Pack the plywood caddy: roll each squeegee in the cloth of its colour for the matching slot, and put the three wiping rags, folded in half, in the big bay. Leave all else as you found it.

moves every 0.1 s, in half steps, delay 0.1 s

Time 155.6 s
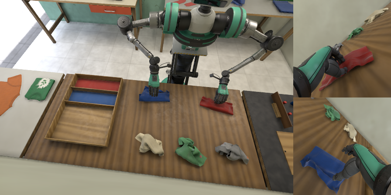C562 R512709381500600500501500400093t515493624i521601625m504600625r488601622l472600605e457640468 L634732370484583447525555580019t516471624i521438625m504437625r487437622l472435609e707649438

L503502511477500506500t499496500i500505500m500505500r500505500l500505500
L503502511480500506500t499496500i500505500m500505500r500505500l500505500
L503502511484500504500t500496500i500505500m500505500r500506500l500505500
L503502508t500495500i500506500m500505500r500506500l500506500
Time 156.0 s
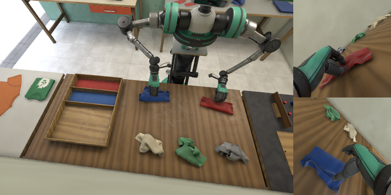C562 R512709381500600500501500400093t515493624i521601625m504600625r488601622l472600605e457640468 L634732372480575437523566571008t515466624i521444626m504443625r487443622l472441609e707652439

Lt500495500i500506500m500505500r500506500l500506500
L501502504500500500500t500495500i500506500m500505500r500506500l501506500
L500502503499500501500t500495500i500506499m500505500r500506500l501506500
Lt500495500m500505500
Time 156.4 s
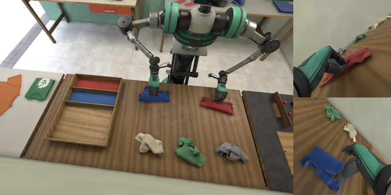C562 R512709381500600500501500400093t515493624i521601625m504600625r488601622l472600605e457640468 L635732373480574436522568570000t515461625i521450626m504449626r487451622l472448610e706653439

L500500500499500501500t500494500m500504500
Lt500493500i500503499
Lt500492499
L500498500t501486494i499508497m500505497
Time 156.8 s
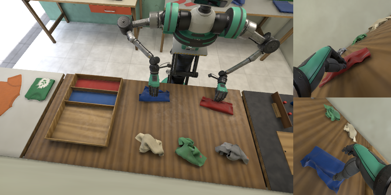C562 R512709381500600500501500400093t515493624i521601625m504600625r488601622l472600605e457640468 L635732373479573435522568570000t515459626i521449626m504452626r487453622l473451609e706653439

Lt503472488i498516493m500508495
Lt505464482i497522490m501511494
hold
Lt506467484
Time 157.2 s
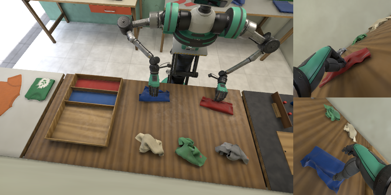C562 R512709381500600500501500400093t515493624i521601625m504600625r488601622l472600605e457640468 L635732373479573435522568570000t513453624i522450625m503453626r487453622l473451609e706653439

hold
L501500501t506469484
L501500504501500499500
L503498508503500497500
L503498511504500499500t506468483
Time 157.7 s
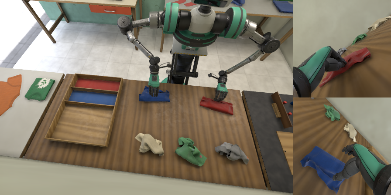C562 R512709381500600500501500400093t515493624i521601625m504600625r488601622l472600605e457640468 L635732373480574436522567570000t513453624i522451625m503453626r487453622l473451609e707652439

L504498513507500498500
L503498514507500498500t506468484
L503498511507500498500
L502500510507500498500
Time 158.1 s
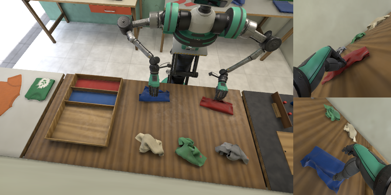C562 R512709381500600500501500400093t515493624i521601625m504600625r488601622l472600605e457640468 L636732376481577439523564574000t513453624i522451625m503453626r487453622l473451609e708650440

L503500508508500497500
L503500508508502497500
L503502506507500498500
L500502506507500498500
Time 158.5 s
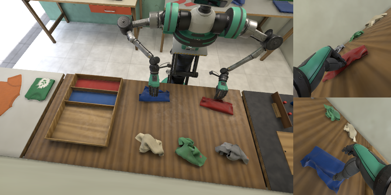C562 R512709381500600500501500400093t515493624i521601625m504600625r488601622l472600605e457640468 L636732378482581444524559577000t513453624i522450625m503453626r487453622l473451609e709648441

L500504506508500497500
L503504506508500497500
L501504504507500498500
L501504504507500498500
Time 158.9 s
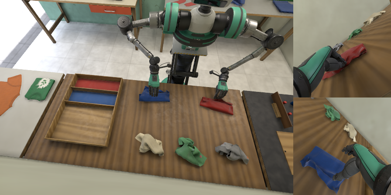C562 R512709381500600500501500400093t515493624i521601625m504600625r488601622l472600605e457640468 L637733379483584448525554580000t513453624i522450625m503453626r487453622l473451609e709647442

L501504501506500497500
L501504501506500497500
L500504500504500499500
L500502500504500499500
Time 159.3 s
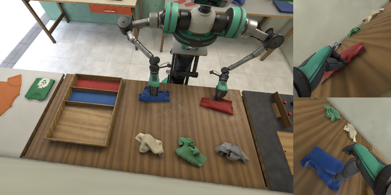C562 R512709381500600500501500400093t515493624i521601625m504600625r488601622l472600605e457640468 L637734379485586451526551582000t513453624i522450625m503453626r487453622l473451609e709647442

hold
L500500500
hold
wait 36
R503502497t500498500i500503500m500503500r500503500l500502499 L500496500t505472486i497517492m502507496r500497501l499498501
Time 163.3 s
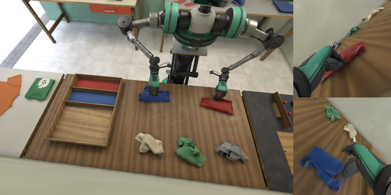C562 R512709381500600500501500400093t515493624i521601625m504600625r488601622l472600605e457640468 L637735379485587452526550583000t513453624i522450625m503453626r487453622l473451609e709646442

R507506496499500499500 L501492501503500500500t503499499i500494501m500489502r498482504l495483503
R510510493500500497500t500498500 L501488501504500499500t500535504i502465504m498460504r496455503l496462500
R511512491500500497500 L501484501507500498500t499554501i500451500m500447500r497447498l500457496
R511512491499500496500 L500482500508500497500t501550500i499457498m502456498r501462496l503468493
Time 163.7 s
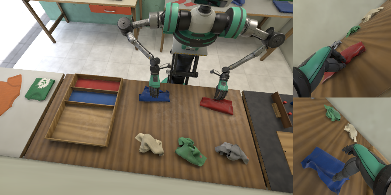C562 R514711380501600500501500400096t515490624i521604625m504603625r487604622l472602604e458642466 L637732380486588455526548584042t514476628i524420629m501419630r484414626l468417611e710644443

R510514493 L503482500511500497500t502537495i497475495m503478495r504483496l502484495
R507512496 L503486500511500497500t503529493m501492497r503494498l503492496
R504510499499500499500 L501484496510500498500t502521493i499496499m500497499l501493496
R500510500 L503484491510500498500t500504499l501495497
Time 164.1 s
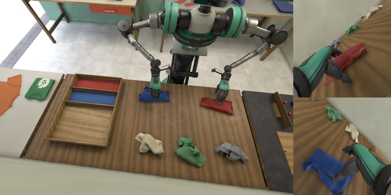C562 R516714379503600499501499400096t515490624i521604625m504603625r487604622l472602604e458644465 L638729379488591461527541587096t516516622i521395625m504396625r487395622l472400604e711640445

R499510501 L500484492511500497500t499496501
R500508500 L500484489511500497500t499493503l500498499
R500506500 L501484484511500497500
R500506500 L500486483511502497500
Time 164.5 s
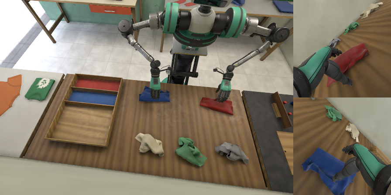C562 R516716379503600499501499400096t515490624i521604625m504603625r487604622l472602604e458644465 L638726377490594469528533590096t515512623i521397625m504395626r487395621l472396603e711638445

R500506500 L500486480510500498500
R500506500 L501488482510500498500
R500506500 L500488480511500497500
R500506500 L500490480511500497500
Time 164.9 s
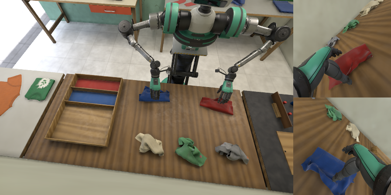C562 R515717379503600499501499400096t515490624i521604625m504603625r487604622l472602604e458645465 L638724374491597476529525592096t515511623i521397625m504395626r487395621l472396603e711637445

R500506500 L500492480511500497500
R500508500 L500496480511500497500
R500508500 L500496480510500498500
R500510500 L501498479510500498500
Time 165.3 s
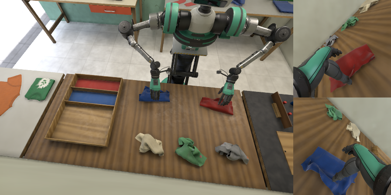C562 R516719379503600499501499400096t515490624i521604625m504603625r487604622l472602604e458645465 L638723370493598484529517594096t515511623i521397625m504395626r487395621l472396603e711638442

R500510500 L500500480510500498500
R500510500 L501502479511500497500
R500510500 L501502479511500497500
R500510500 L501502476511500497500
